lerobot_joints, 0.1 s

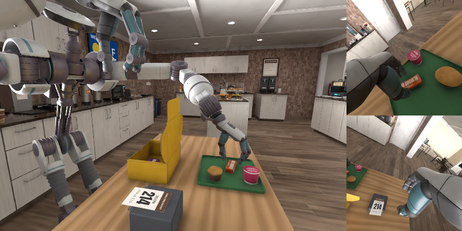R joints 101 54 -51 112 -115 97 -133, 708 -260 421, 0 0 -100, 100 0 0, 57, tips 21 19 153, 30 97 155, 6 97 154. L joints 115 40 -118 87 56 -45 72, 866 213 51, 0 -2 -100, -100 -5 0, 46, tips 21 -25 153, 30 -91 154, 5 -91 154. Torso joints 492. Base. Camera 1006 -537 379, -50 85 -19, 86 51 0
{"right_j1.pos": 100.8, "right_j2.pos": 53.6, "right_j3.pos": -50.8, "right_j4.pos": 111.7, "right_j5.pos": -115.0, "right_j6.pos": 97.5, "right_j7.pos": -133.1, "right_grip.pos": 48, "right_thumb_x.pos": 21.3, "right_thumb_y.pos": 19.3, "right_thumb_z.pos": 153.1, "right_index_x.pos": 29.7, "right_index_y.pos": 97.2, "right_index_z.pos": 154.7, "right_middle_x.pos": 6.0, "right_middle_y.pos": 96.7, "right_middle_z.pos": 154.2, "left_j1.pos": 115.2, "left_j2.pos": 39.9, "left_j3.pos": -117.7, "left_j4.pos": 87.0, "left_j5.pos": 56.0, "left_j6.pos": -44.6, "left_j7.pos": 71.7, "left_grip.pos": 39, "left_thumb_x.pos": 21.4, "left_thumb_y.pos": -25.1, "left_thumb_z.pos": 153.0, "left_index_x.pos": 29.9, "left_index_y.pos": -91.3, "left_index_z.pos": 154.5, "left_middle_x.pos": 5.5, "left_middle_y.pos": -91.5, "left_middle_z.pos": 154.4, "t1.pos": 491.6, "forward.pos": 0.0, "left.pos": 0.0, "turn_left.pos": 0.0}

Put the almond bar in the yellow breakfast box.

{"right_j1.pos": 101.1, "right_j2.pos": 53.7, "right_j3.pos": -50.7, "right_j4.pos": 111.8, "right_j5.pos": -114.9, "right_j6.pos": 97.7, "right_j7.pos": -133.1, "right_grip.pos": 48, "right_thumb_x.pos": 21.5, "right_thumb_y.pos": 19.0, "right_thumb_z.pos": 153.2, "right_index_x.pos": 29.7, "right_index_y.pos": 96.5, "right_index_z.pos": 154.8, "right_middle_x.pos": 5.9, "right_middle_y.pos": 96.4, "right_middle_z.pos": 154.1, "left_j1.pos": 114.3, "left_j2.pos": 39.3, "left_j3.pos": -118.5, "left_j4.pos": 86.4, "left_j5.pos": 54.3, "left_j6.pos": -43.4, "left_j7.pos": 73.5, "left_grip.pos": 39, "left_thumb_x.pos": 21.4, "left_thumb_y.pos": -25.1, "left_thumb_z.pos": 153.0, "left_index_x.pos": 29.9, "left_index_y.pos": -91.5, "left_index_z.pos": 154.7, "left_middle_x.pos": 5.5, "left_middle_y.pos": -91.4, "left_middle_z.pos": 154.4, "t1.pos": 490.2, "forward.pos": 0.0, "left.pos": -0.1, "turn_left.pos": 0.0}
